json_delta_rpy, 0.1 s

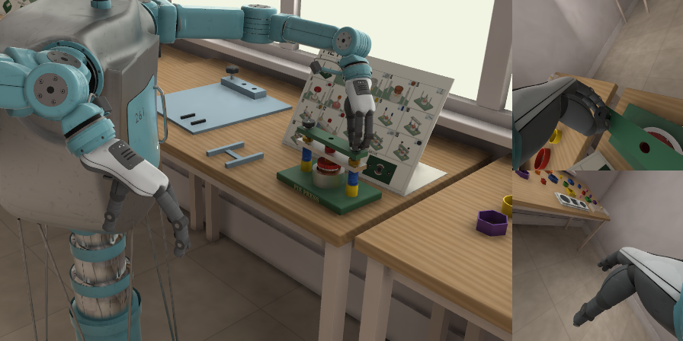R 270 -479 258, 0 0 -100, 96 -29 0, 96, tips 15 -12 123, 21 106 124, 4 106 125. L 583 116 158, 0 -1 -100, -34 94 -1, 24, tips 16 -26 124, 24 -65 126, 6 -65 126. Base. Camera 496 -1176 710, -10 89 -44, 99 11 1

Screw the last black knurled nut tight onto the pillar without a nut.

{"left": {"rotation": {"roll": 0.0, "pitch": -0.1, "yaw": -9.3}, "grip": 0.09}}
